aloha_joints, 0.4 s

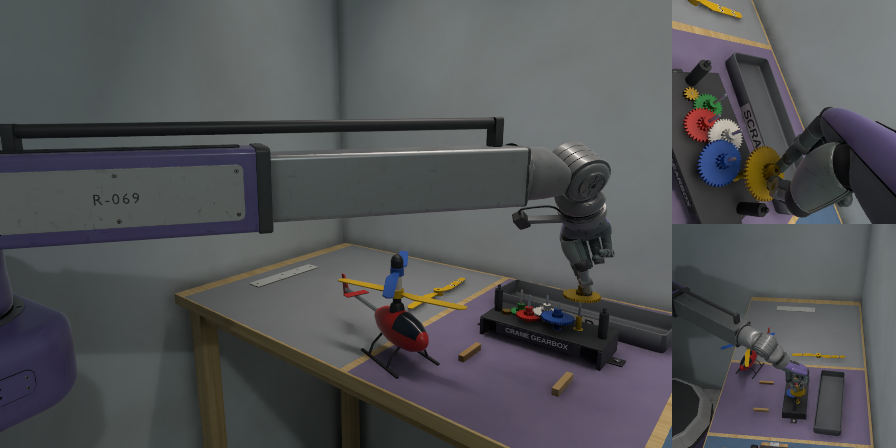R joints 41 89 309 25 -59 -70, 755 -534 115, 5 -28 -96, 96 27 -3, 0, tips 16 38 122, 16 58 121, 7 34 78, -8 29 70, -17 30 62. Torso joints 608. Base. Camera -100 -628 399, 80 56 -22, 57 -82 -3
[0.721, 1.556, 0.309, 0.434, -1.029, -1.216, 0.00, 0.016, 0.038, 0.122, 0.016, 0.058, 0.121, 0.007, 0.034, 0.078, -0.008, 0.029, 0.070, -0.017, 0.030, 0.062, 0.608, 0.000, 0.000, 0.000]

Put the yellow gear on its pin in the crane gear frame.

[0.725, 1.550, 0.315, 0.453, -1.054, -1.241, 0.00, 0.016, 0.043, 0.120, 0.016, 0.055, 0.120, 0.007, 0.034, 0.078, -0.008, 0.029, 0.069, -0.016, 0.031, 0.063, 0.608, 0.000, 0.000, 0.000]
